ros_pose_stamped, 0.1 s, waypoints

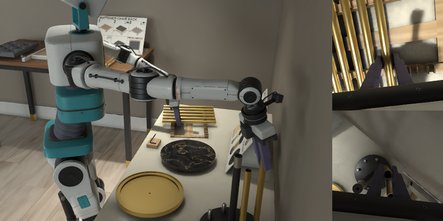R 572 -633 321, 30 2 -95, 6 -100 0, 19. L 555 273 25, 21 7 -97, -28 -95 -13, 30. Base. Camera 62 -1467 930, 21 88 -42, 97 -23 0
right_pose: {position: {x: 0.5718, y: -0.6333, z: 0.3213}, orientation: {x: -0.988, y: -0.030, z: -0.151, w: 0.004}}
right_gripper: {position: 0.0194}
left_pose: {position: {x: 0.5555, y: 0.2731, z: 0.0248}, orientation: {x: -0.983, y: 0.146, z: -0.100, w: 0.052}}
left_gripper: {position: 0.0302}
base: {forward: 0.0000, left: 0.0000, turn_left: 0.000}

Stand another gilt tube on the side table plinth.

right_pose: {position: {x: 0.5716, y: -0.6331, z: 0.3181}, orientation: {x: -0.989, y: -0.030, z: -0.148, w: 0.003}}
right_gripper: {position: 0.0000}
left_pose: {position: {x: 0.5555, y: 0.2729, z: 0.0257}, orientation: {x: -0.983, y: 0.146, z: -0.098, w: 0.055}}
